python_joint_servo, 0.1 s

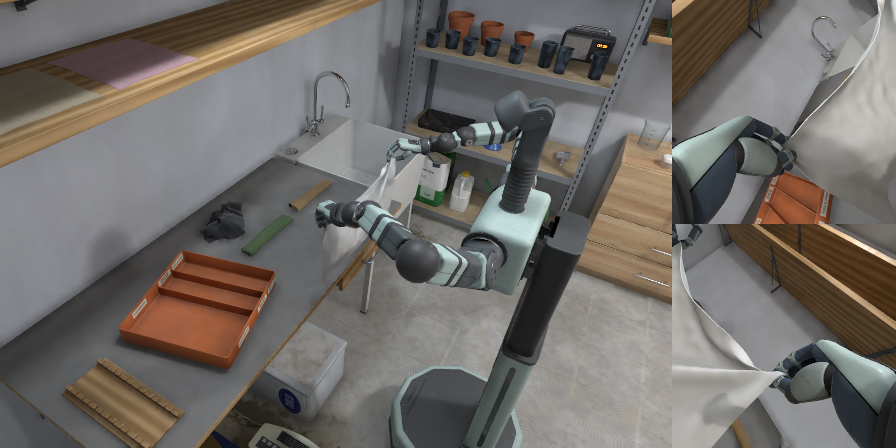R joints 165 75 18 130 8 13 -74, 510 -214 1182, 57 31 -76, 66 37 65, 0, tips 14 39 102, 19 46 104, 5 42 105, -10 40 102. L joints 161 54 28 122 25 1 -51, 516 209 1174, 30 -14 -94, -85 42 -33, 0, tips 15 -41 102, 20 -49 106, 4 -34 102, -10 -38 102. Torso joints 788. Base. Camera -43 1147 2039, 38 -68 -62, -86 -51 3
right.servo_j([2.875, 1.305, 0.321, 2.277, 0.147, 0.231, -1.285])
right.gripper.move(0.000)
right.move_thumb(0.014, 0.039, 0.102)
right.move_index(0.019, 0.046, 0.104)
right.move_middle(0.005, 0.042, 0.105)
right.move_ring(-0.010, 0.040, 0.102)
left.servo_j([2.816, 0.941, 0.485, 2.128, 0.442, 0.019, -0.898])
left.gripper.move(0.000)
left.move_thumb(0.015, -0.041, 0.102)
left.move_index(0.020, -0.049, 0.106)
left.move_middle(0.004, -0.034, 0.102)
left.move_ring(-0.010, -0.038, 0.102)
torso.move(0.788)
base.move(0.000, 0.000, 0.000)

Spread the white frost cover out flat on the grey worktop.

right.move_thumb(0.017, 0.066, 0.084)
right.move_index(0.016, 0.030, 0.096)
right.move_middle(0.004, 0.030, 0.099)
left.move_thumb(0.018, -0.068, 0.083)
left.move_index(0.016, -0.027, 0.094)
left.move_middle(0.005, -0.029, 0.099)
